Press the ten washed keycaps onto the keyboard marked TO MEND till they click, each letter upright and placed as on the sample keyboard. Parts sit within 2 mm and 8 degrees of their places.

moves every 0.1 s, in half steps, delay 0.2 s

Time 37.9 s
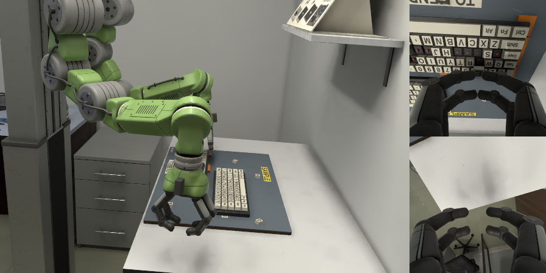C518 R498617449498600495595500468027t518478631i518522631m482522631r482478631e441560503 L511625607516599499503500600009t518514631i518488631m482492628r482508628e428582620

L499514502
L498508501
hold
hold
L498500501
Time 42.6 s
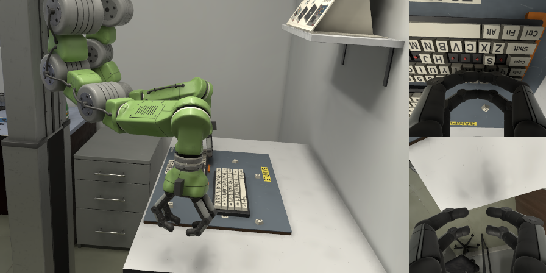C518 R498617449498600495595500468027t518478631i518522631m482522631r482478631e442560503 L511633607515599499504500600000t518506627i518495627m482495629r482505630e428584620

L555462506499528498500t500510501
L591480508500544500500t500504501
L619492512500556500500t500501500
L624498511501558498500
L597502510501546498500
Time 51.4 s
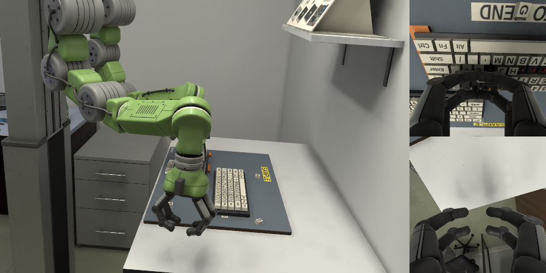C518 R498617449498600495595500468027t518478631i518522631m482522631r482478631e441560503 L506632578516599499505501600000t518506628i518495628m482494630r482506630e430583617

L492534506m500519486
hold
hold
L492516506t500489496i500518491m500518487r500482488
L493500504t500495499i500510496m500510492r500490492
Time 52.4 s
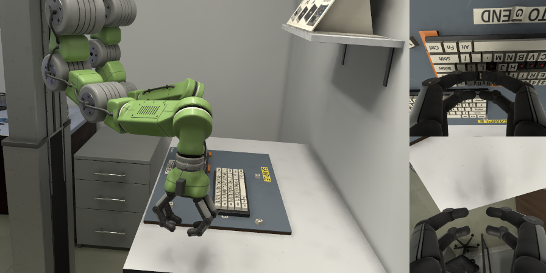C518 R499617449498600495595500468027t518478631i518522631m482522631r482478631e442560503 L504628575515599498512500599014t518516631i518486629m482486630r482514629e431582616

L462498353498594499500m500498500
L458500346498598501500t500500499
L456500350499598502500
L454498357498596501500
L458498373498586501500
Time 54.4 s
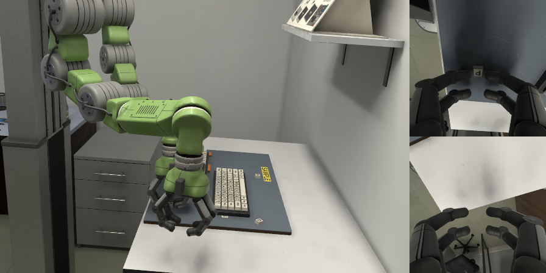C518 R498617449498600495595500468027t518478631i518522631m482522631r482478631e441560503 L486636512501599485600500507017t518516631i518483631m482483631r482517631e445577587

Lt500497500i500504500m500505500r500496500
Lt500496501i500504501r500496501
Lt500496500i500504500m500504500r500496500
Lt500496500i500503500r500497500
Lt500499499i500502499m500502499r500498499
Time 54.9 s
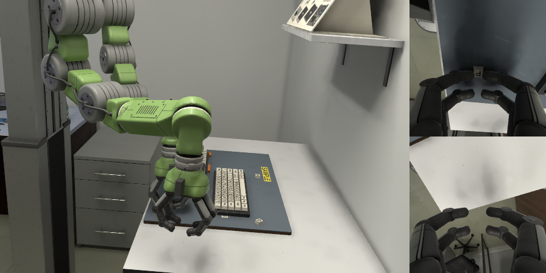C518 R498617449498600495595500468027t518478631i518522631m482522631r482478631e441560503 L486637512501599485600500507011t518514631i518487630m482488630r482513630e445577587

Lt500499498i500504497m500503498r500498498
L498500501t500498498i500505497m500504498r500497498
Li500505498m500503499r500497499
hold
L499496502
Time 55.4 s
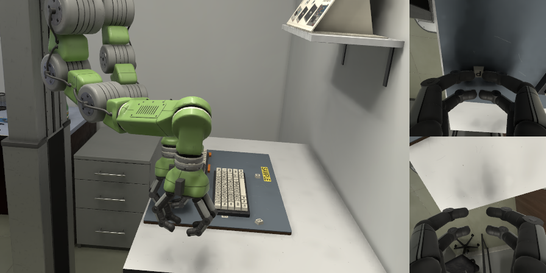C518 R498617449498600495595500468027t518478631i518522631m482522631r482478631e441560503 L486637512501599485600500507010t518514630i518488630m482492629r482509628e445577587

L499482502
L499466502
L500452508498496499500e501498502
L505444518500488500500e500498508
L518458551500464500500e497506526
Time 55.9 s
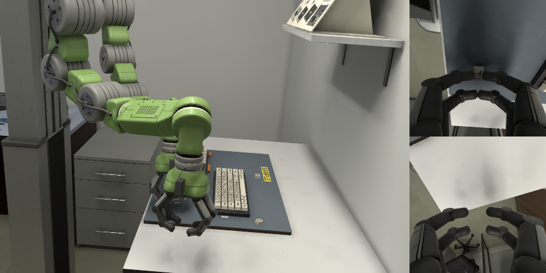C518 R499617449498600495595500468027t518478631i518522631m482522631r482478631e441560503 L487630512502599484600500508010t518514631i518488631m482493629r482508629e445577587

L533478587500438500500
L545494624499414502500
L553498645500400500500
L554500656502394501500
L552500657502392501500
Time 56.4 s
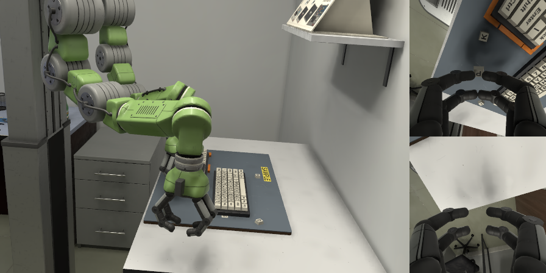C518 R498617449498600495595500468027t518478631i518522631m482522631r482478631e441560503 L495625533509599486583501556010t518514631i518488631m482493629r482508629e442579598

L547500647502398501500
L540502628502412501500
L526502589502440499500
L514502552502466499500
L506510523502484499500
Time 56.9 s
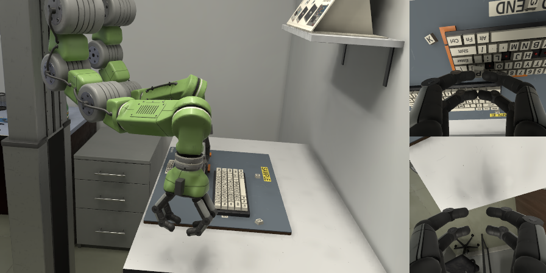C518 R498617449498600495595500468027t518478631i518522631m482522631r482478631e441560503 L508625570515599498510501599010t518514631i518488631m482493629r482508629e436580612

L500520508
L498522501
L498518501
L499512502
L499504502
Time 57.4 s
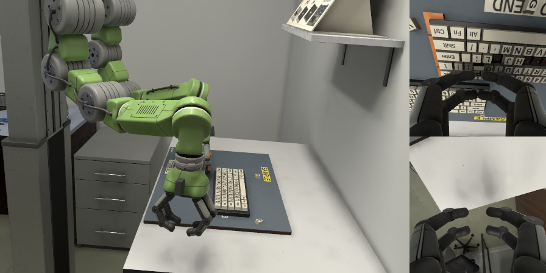C518 R498617449498600495595500468027t518478631i518522631m482522631r482478631e441560503 L509628574516599500499500600010t518514631i518488631m482493629r482508629e435581614

hold
hold
L498504501498502499500
L498508499
L499510502
L499508502
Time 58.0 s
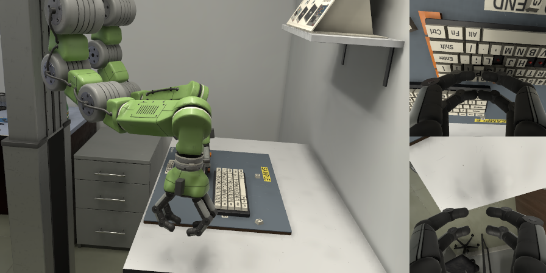C518 R498617449498600495595500468027t518478631i518522631m482522631r482478631e441560503 L509631574516599500500500600010t518514631i518488631m482493629r482508629e434582614

L498506501
L498502501
hold
hold
L498500501t500499500i500502499
Lt500499500i500501500
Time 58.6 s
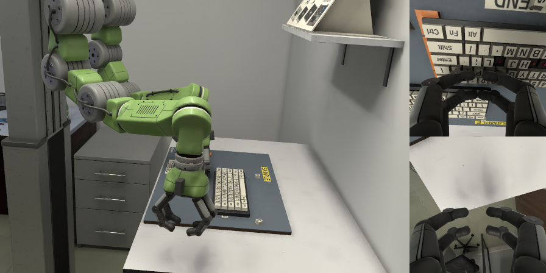C518 R498617449498600495595500468027t518478631i518522631m482522631r482478631e441560503 L509632574516599500501500600010t518514630i518488631m482493629r482508629e434582614

L498498501t500501500i500499500m500499500r500501500
Lt500502500i500498500m500498500r500502500
L499496502t500503500i500497500m500497500r500503500
L499494502i500496500m500493501r500506501
L499494502t500501500
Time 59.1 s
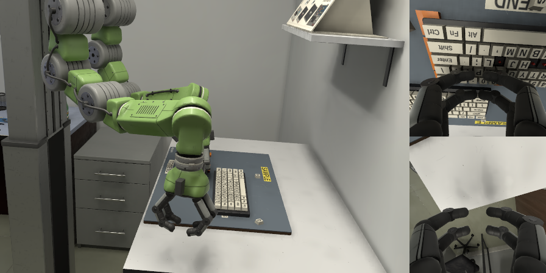C518 R498617449498600495595500468027t518478631i518522631m482522631r482478631e441560503 L509632574516599500500500600012t518515631i518487631m482492629r482509629e434582614

Lm500495501r500504501
Lm500497501r500503501
hold
Lt500495500i500503500m500502501r500498501
L499498502t500494500i500505500m500504501r500496501
L503496503t500495500i500505500m500505500r500495500
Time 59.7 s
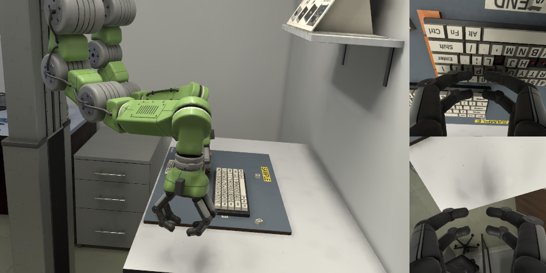C518 R498617449498600495595500468027t518478631i518522631m482522631r482478631e441560503 L509631574516599500500500600017t518517631i518484631m482484630r482516630e435582614

Lt500496500i500505500m500505500r500495500e507506498
Lt500497500i500505500m500505500r500495500
L498500501t500497500i500505500m500505500r500495500
Lt500496500i500505500m500505500r500495500
Lt500496500i500504500m500504500r500496500
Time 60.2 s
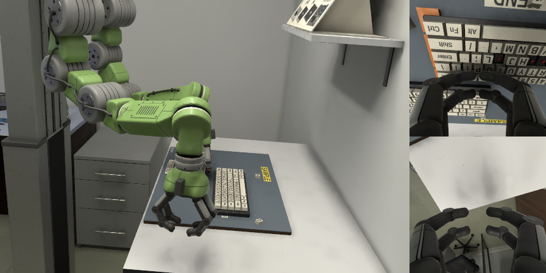C518 R498617449498600495595500468027t518478631i518522631m482522631r482478631e441561503 L510631574516599500500500600003t518509631i518490631m482490631r482510631e435582614

L498502501t500499499i500503498m500504498r500497498
Lt500498498i500505497m500505497r500495497
L499502502
L497510503
L497520503
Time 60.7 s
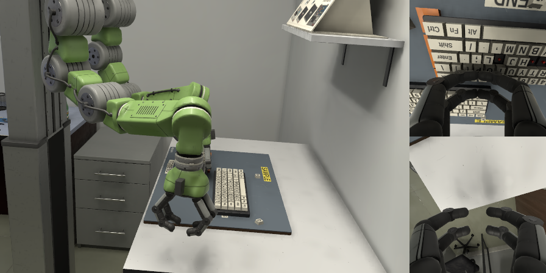C518 R498617449498600495595500468027t518478631i518522631m482522631r482478631e441561503 L510631574516599500500500600000t518507631i518494631m482494631r482506631e435583614

L494528505t500496498i500507497m500508496r500492496
L494536505t500492496i500513493m500515491r500485491
L493534504t500487493i500519488m500521485r500480485
Lt500488495i500519490r500480485
L492532506
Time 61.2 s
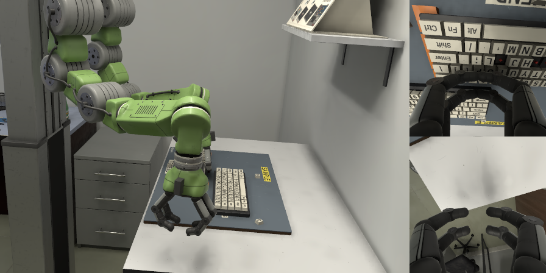C518 R498617449498600495595500468027t518478631i518522631m482522631r482478631e442561503 L510633574516599499501501600000t518506627i518495627m482494631r482506631e435583614

hold
L492528506i500518491m500519486r500481486
L492514506t500495499i500511496m500511491r500489491
L493498504t500507502i500495501m500496497r500504497
L490476499501506498500t500516505i500484503m500484500r500515500
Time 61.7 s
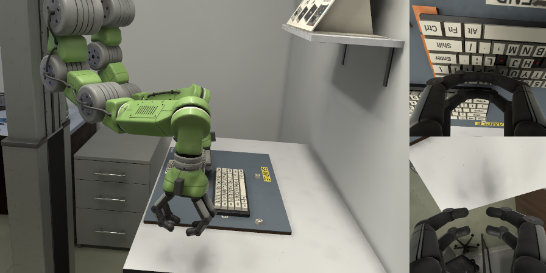C518 R498617449498600495595500468027t518478631i518522631m482522631r482478631e442561503 L510633574515599499501501600000t518506627i518495627m482495631r482505630e436583614

L487456488501518498500t500515503i500483503m500484501r500516502
L473462463501544498500
L460480438499570498500
L449494418498592499500
L443498408500604500500
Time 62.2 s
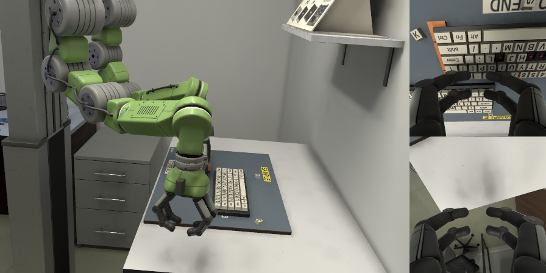C518 R499617449498600495595500468027t518478631i518522631m482522631r482478631e441561503 L507627570515599497516500599025t518521631i518480630m482480630r482520630e435582613

L441500410500604500500
L443500419500598500500
L455504439498574501500
L469510464498546501500
L484522485498522499500
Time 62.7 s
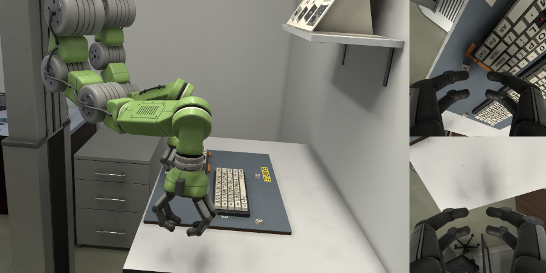C518 R499617449498600495595500468027t518478631i518522631m482522631r482478631e442561503 L493626547508599487587499549028t518522631i518478631m482478630r482522631e435582609

L495534496500508500500
L499532502
L499526502
L499514502
L498504501
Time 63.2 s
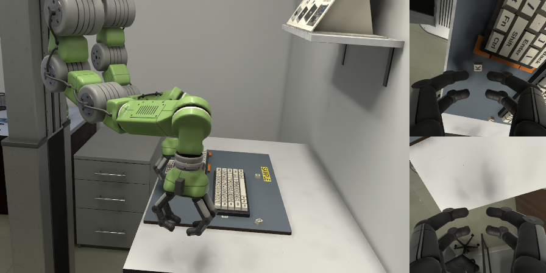C518 R498617449498600495595500468027t518478631i518522631m482522631r482478631e441561503 L489632541504599485596500528028t518522631i518478631m482478630r482522631e435583608

hold
hold
L499506504t500496500i500503500m500503500r500497500
L499514502t500490500i500508500m500508500r500491500
L499512502t500498500i500503500m500503500r500497500
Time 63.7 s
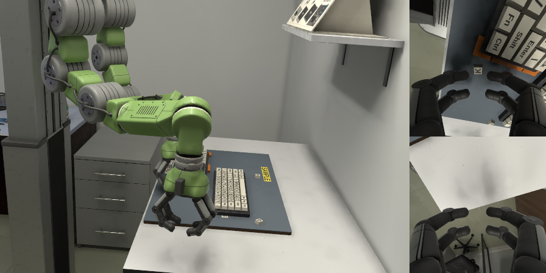C518 R498617449498600495595500468027t518478631i518522631m482522631r482478631e441561503 L488634541504599485596500528028t518522631i518478631m482478630r482522631e435584608

L498506501t500499498i500503498m500503498r500497498
Lt500501500i500502500m500502500r500498500
Lt500497500i500504500m500504500r500495500
Lt500497501i500504501m500504501
Lt500496500i500504500m500504500r500496500
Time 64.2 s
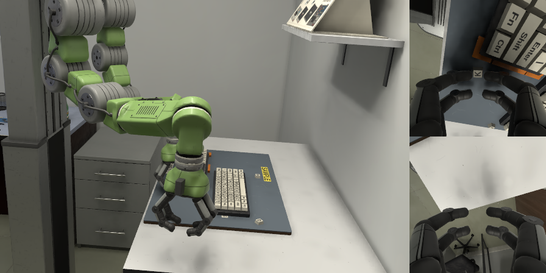C518 R498617449498600495595500468027t518478631i518522631m482522631r482478631e441561503 L489637541504599485596500528017t518517630i518484630m482484629r482516630e435584608

Lt500496500i500503500
Lt500499499i500503499m500502499r500497499
Li500504498m500502499
Lt500498499i500505498m500503499r500496499
Lt500497499
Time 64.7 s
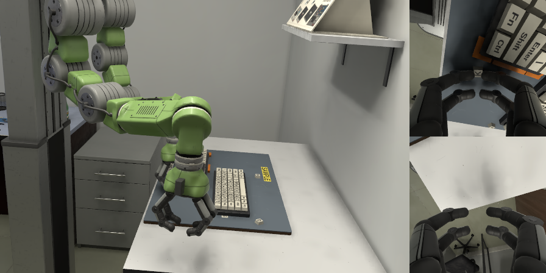C518 R498617449498600495595500468027t518478631i518522631m482522631r482478631e441561503 L489637541505599485596500528010t518513631i518487631m482489630r482510630e435584608

Lr500498499
L499496502
L499484502
L498468501500498500500
L499454504500496500500
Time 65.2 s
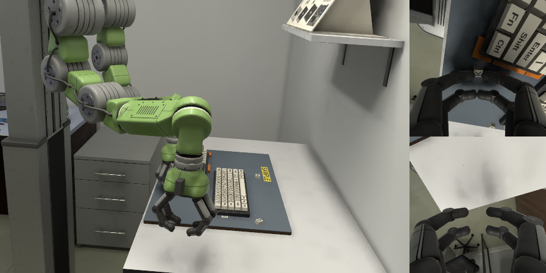C518 R498617449498600495595500468027t518478631i518522631m482522631r482478631e441561503 L489636541504599485596500528009t518513631i518488631m482491629r482507629e435584608

L500446506500490500500
L508458517500470500500
L514476529500446500500
L518490545500424500500
L522496552500408500500
